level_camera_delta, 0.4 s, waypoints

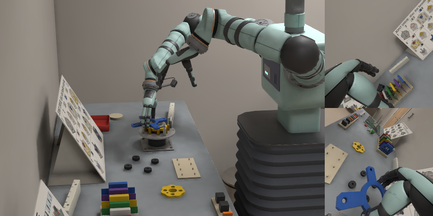R -43 719 1856, 0 100 -1, -30 -1 -96, 61, tips 12 3 105, 18 76 106, 3 77 106. L 43 455 1465, 0 100 0, 99 0 11, 81, tips 13 10 103, 18 -89 104, 3 -90 105. Base. Camera 859, 0 34 94, 100 0 0

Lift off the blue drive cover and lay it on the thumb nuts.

R481544428501499500485t501512500i499492500m500495500 L501500499500500500500 B501501500
